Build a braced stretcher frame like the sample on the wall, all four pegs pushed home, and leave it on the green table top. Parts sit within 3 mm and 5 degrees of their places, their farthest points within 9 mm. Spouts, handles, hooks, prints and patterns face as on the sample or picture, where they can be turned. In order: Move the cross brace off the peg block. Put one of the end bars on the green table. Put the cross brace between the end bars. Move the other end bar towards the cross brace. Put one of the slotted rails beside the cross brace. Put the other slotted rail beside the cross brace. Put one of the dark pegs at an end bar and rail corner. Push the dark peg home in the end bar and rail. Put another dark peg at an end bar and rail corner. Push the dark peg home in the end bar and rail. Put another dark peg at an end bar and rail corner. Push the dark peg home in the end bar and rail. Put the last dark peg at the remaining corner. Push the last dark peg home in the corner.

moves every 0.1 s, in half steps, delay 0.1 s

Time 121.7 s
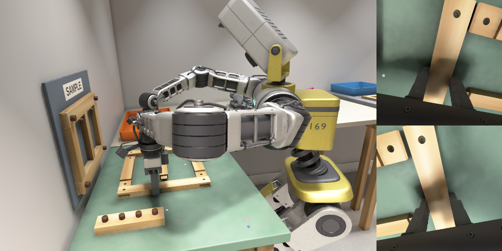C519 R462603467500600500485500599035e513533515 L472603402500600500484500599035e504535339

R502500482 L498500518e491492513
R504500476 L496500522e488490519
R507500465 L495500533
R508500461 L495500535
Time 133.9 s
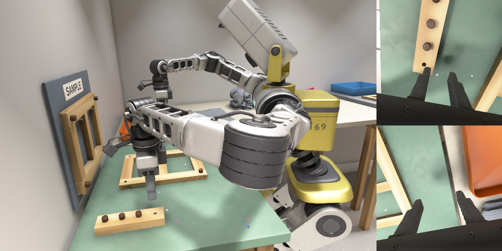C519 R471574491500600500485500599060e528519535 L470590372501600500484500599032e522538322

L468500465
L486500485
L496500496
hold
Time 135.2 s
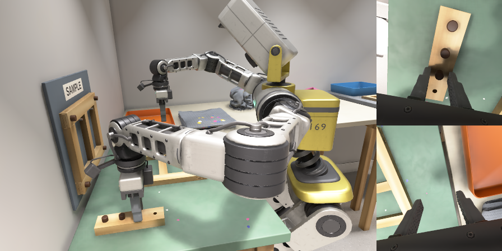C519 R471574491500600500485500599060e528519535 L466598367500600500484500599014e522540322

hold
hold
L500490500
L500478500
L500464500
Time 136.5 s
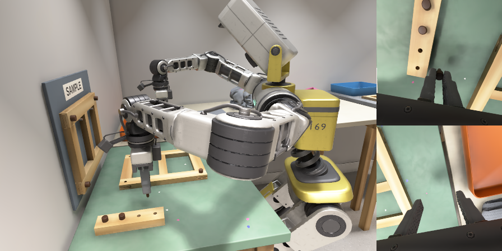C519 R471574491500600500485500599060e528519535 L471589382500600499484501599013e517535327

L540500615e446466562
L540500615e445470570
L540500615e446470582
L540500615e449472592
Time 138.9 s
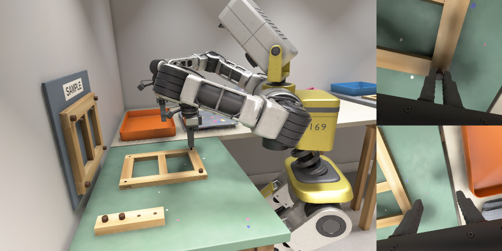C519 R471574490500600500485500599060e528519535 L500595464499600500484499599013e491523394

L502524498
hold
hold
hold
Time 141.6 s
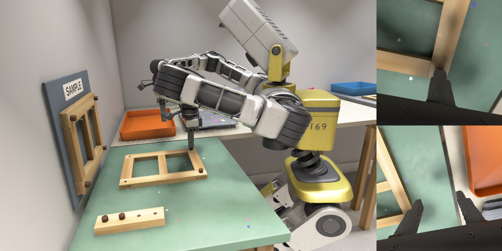C519 R471574490500600500485500599060e528519535 L500597464499600501484499599000e490523395

hold
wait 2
L500516498
L500498500
L500486500
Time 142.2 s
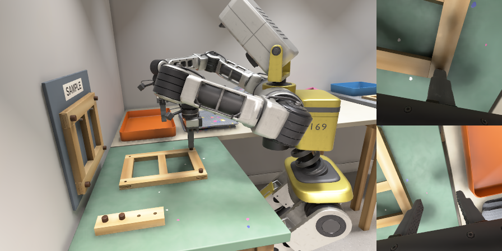C519 R471574491500600500485500599060e528519535 L500597464500600500484500599000e490523395

L500476496500500500532
L492470481
L482470460
L469480433e503486425
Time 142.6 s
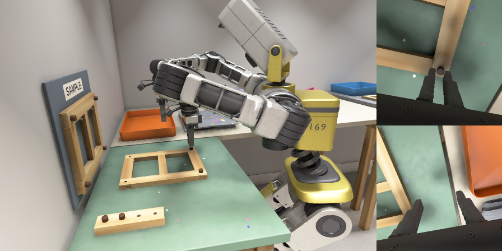C519 R471574491500600500485500599060e528519535 L499593462500600500484500599031e491521392

L461492407e507494405
L455500396e510506395
L453500394e516514394
L453500394e522518399
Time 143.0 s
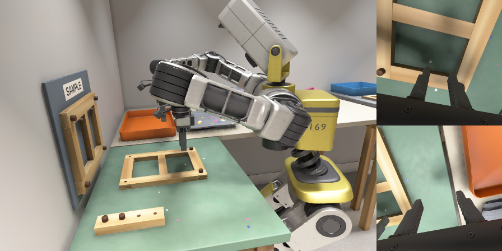C519 R471574491500600500485500599060e528519535 L491590444500600500484500599032e492521373

L453500394e530518402
L453502394e535518410
L453502396e540520416
L453500396e543524423
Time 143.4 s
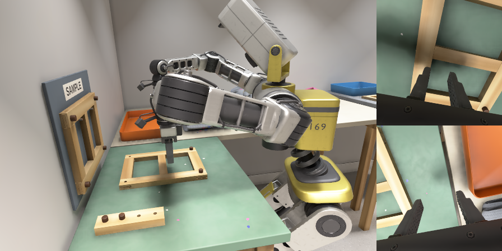C519 R471574491500600500485500599060e528519535 L479590417500600500484500599032e501526347

L453500396e543524431
L453500394e544522439
L453500394
L453500394
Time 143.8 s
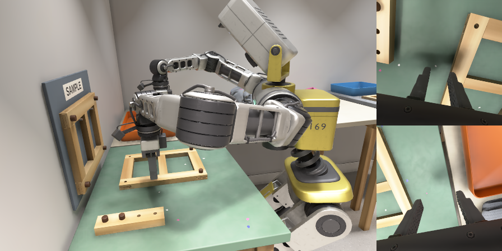C519 R471574491500600500485500599060e528519535 L469590394500600500484500599032e510531333

L453500396
L456500402
L459502412
L472502438e511504491
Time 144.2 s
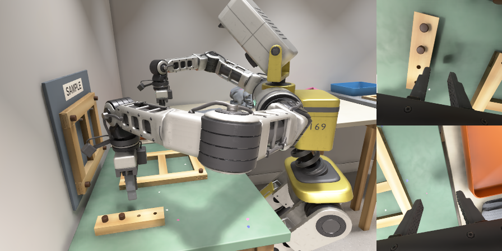C519 R471574491500600500485500599060e528519535 L459590372500600500484500599032e516536327

L485500467e508496495
L495498486
hold
hold
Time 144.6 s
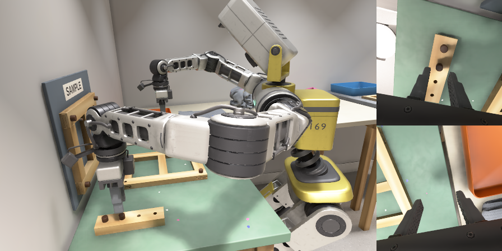C519 R471574491500600500485500599060e528519535 L456590365500600500484500599032e517536326

hold
L498518502
L498534504
L500538502
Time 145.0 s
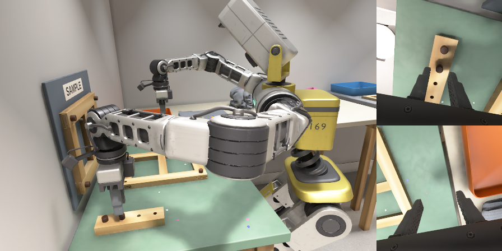C519 R471574491500600500485500599060e528519535 L456594366500600499484501599032e517537326

L500530500
L500518500
L500506500502500502468
hold
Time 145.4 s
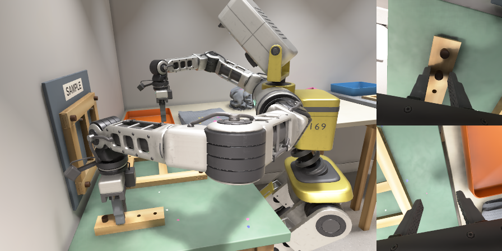C519 R471574491500600500485500599060e528519535 L456598366500600500484500599015e517538326

L500500500500500500500
hold
hold
L500492500
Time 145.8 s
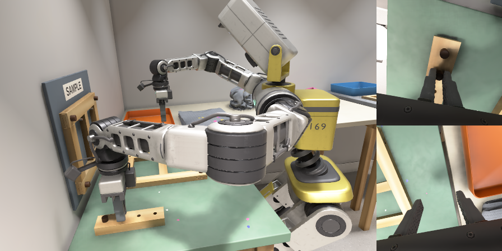C519 R471574491500600500485500599060e528519535 L456598366500600500484500599013e517538326

L500480500
L500464500
L500456500
L500466504
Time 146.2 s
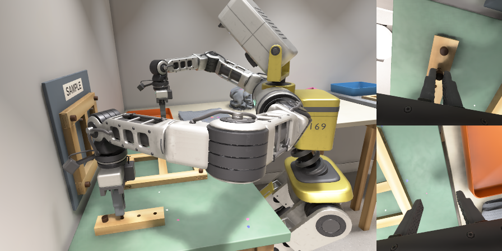C519 R471574491500600500485500599060e528519535 L456592366500600500484500599013e517537326

L497484510
L491496535
L486500564e461480536
L479500593e449476551
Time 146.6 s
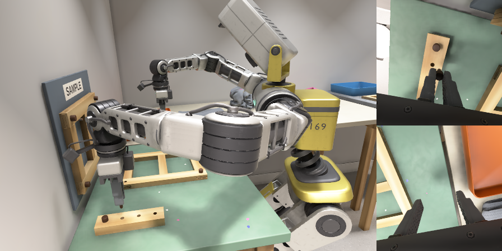C519 R471574490500600500485500599060e528519535 L455589373500600500484500599013e512534330

L476498607e442478564
L475500613e441480574
L477502609e445484578
L479502597
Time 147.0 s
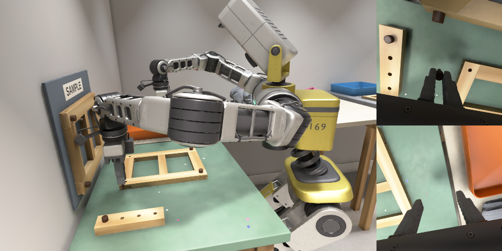C519 R471574491500600500485500599060e528519535 L449589397500600500484500599013e500529346

L484502578
L489506547
L496510520
L498508504
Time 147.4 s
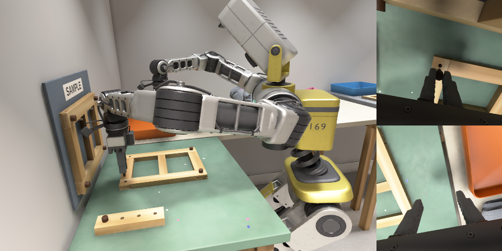C519 R471574491500600500485500599060e528519535 L447590409500600500484500599013e495529355

hold
hold
hold
L500512500
L500524498
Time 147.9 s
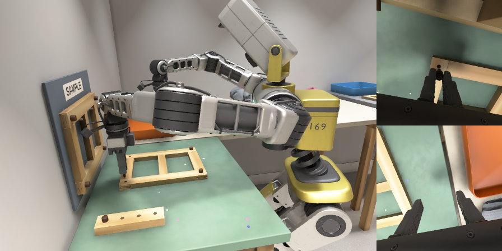C519 R471574491500600500485500599060e528519535 L447591409500600500484500599013e495530355

L500524498
L500516500
L500512502
L500514502
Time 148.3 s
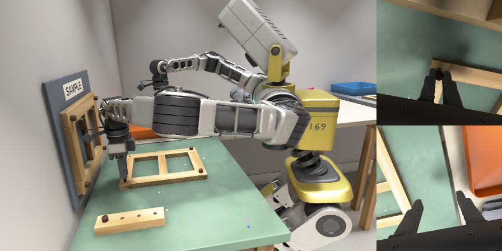C519 R471574491500600500485500599060e528519535 L447595409500600500484500599013e494532355

L500518502
L500526500
L500526500
hold
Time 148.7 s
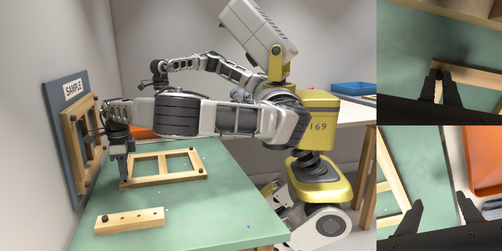C519 R471574491500600500485500599060e528519535 L447596409499600500484500599013e494533355

hold
hold
L500508502
L500502502500500498510
L500500502500500498509
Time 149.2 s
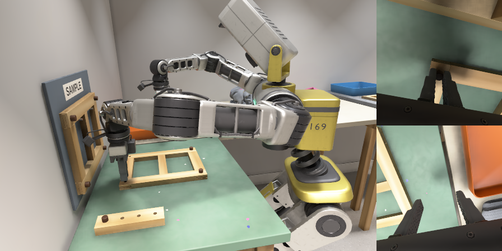C519 R471574491500600500485500599060e528519535 L447597409500600500484500599023e494533355

hold
hold
L500496500
L500488498e504488500
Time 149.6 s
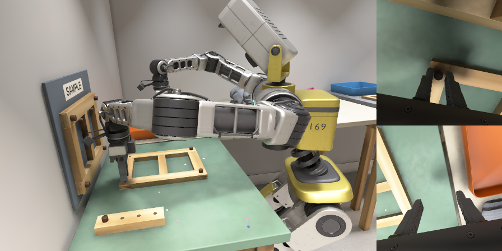C519 R471574491500600500485500599060e528519535 L447597409500600500484500599022e494533355

L500480498
L500486500
L500494500
hold
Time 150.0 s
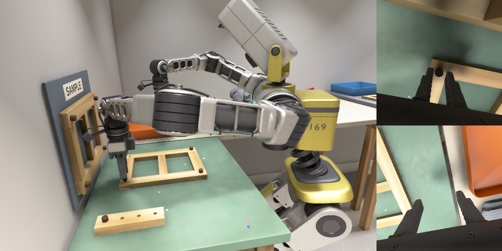C519 R471574491500600500485500599060e528519535 L447594409500600500484500599022e494531355

L500500500500500500478
hold
hold
hold
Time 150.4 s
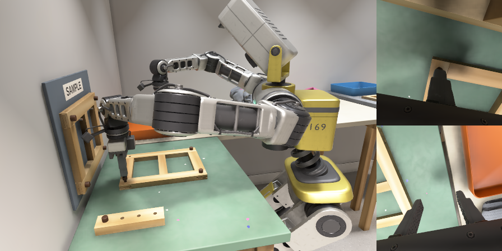C519 R471574491500600500485500599060e528519535 L447594409500600500484500599000e494531355

L500504500
L500514500
L500522500
L500528498
L502538498
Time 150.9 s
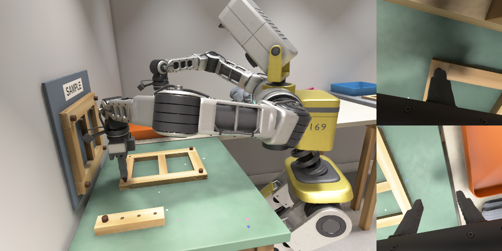C519 R471574491500600500485500599060e528519535 L447595409500600500484500599000e494531355

L502544498
L502538498
L502538498
hold
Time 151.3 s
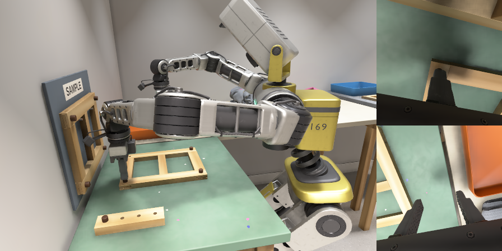C519 R471574491500600500485500599060e528519535 L447597409499600500484500599000e494532355

hold
L502516500
L500496500
L502482500
L504472496502500500532
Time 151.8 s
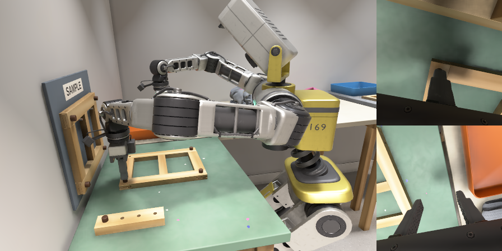C519 R471574491500600500485500599060e528519535 L447597409500600500484501599000e494532355

L516470474e518480474
L527472449
L542482419
L546496399
